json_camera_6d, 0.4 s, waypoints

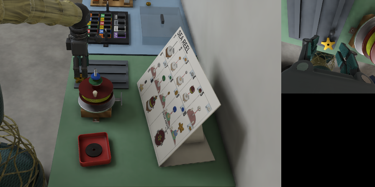R -233 -101 1297, -6 75 66, 6 67 -74, 64. Camera 881, 6 -74 -67
{"arm": {"position": [-0.233, -0.101, 1.297], "rotation": [0.996, 0.006, 0.085, 0.059, 0.666, -0.744], "gripper": 0.064}}

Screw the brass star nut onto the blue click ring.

{"arm": {"position": [-0.235, -0.070, 1.323], "rotation": [0.997, 0.006, 0.083, 0.058, 0.668, -0.742], "gripper": 0.064}}
